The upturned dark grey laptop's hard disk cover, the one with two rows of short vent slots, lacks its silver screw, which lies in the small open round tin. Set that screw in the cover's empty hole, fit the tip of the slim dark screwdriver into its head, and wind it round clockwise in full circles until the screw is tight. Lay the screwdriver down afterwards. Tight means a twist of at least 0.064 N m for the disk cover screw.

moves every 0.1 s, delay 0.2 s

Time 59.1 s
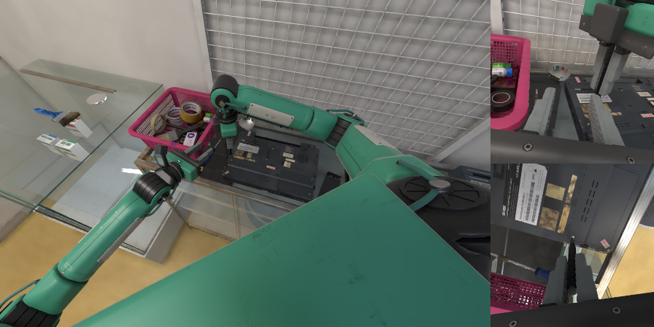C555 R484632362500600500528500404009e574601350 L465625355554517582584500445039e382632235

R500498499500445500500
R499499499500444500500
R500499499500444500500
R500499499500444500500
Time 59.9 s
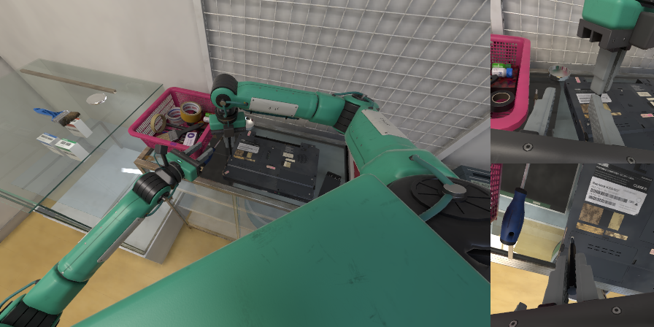C555 R485632362499600499594501535009e577589354 L466625355554517582584500445039e382632235

R500499499500443500500
R500499499500444500500
R500499499500444500500
R501499499500444500500
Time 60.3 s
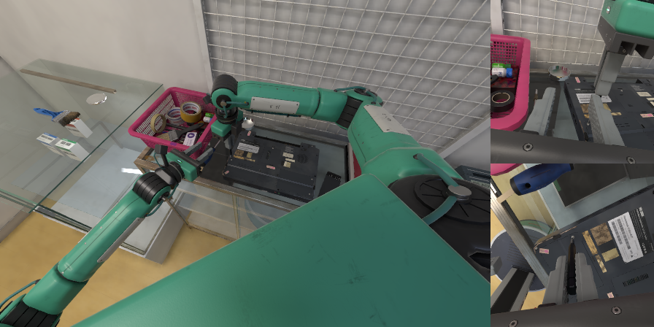C555 R484631362500600500537500593009e577585356 L465625355554517582584500445039e382632235

R500498499500444500500
R500499499500444500500e499489503
R500499498501444500500
R500499498501444500500
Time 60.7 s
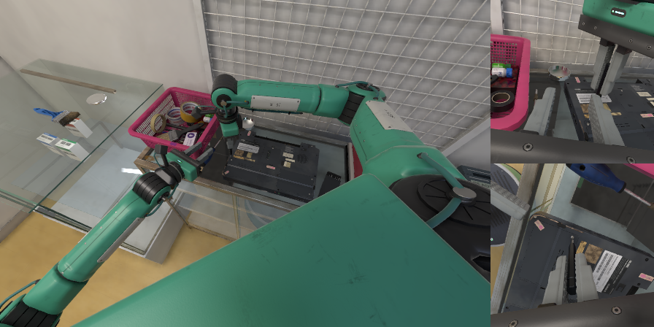C555 R485632362500600499456500590009e578581357 L465625355554517582584500445039e382632235

R501499499500445500500
R500499499500445500500
R500499499500444500500
R500499499500443500500
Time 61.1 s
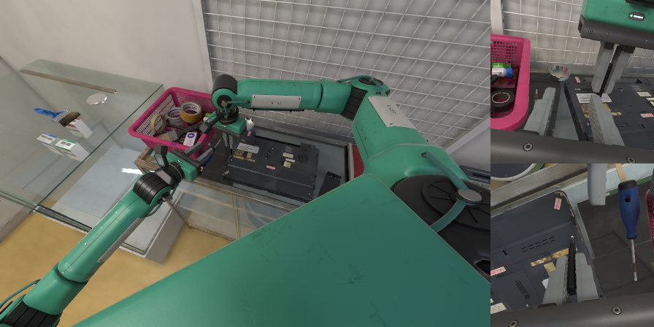C555 R485632362499600500404499528009e578578357 L465626355554517582584500445039e382632235

R500499500500444500500
R501499498501444500500
R501499498501444500500
R500499499501444500500
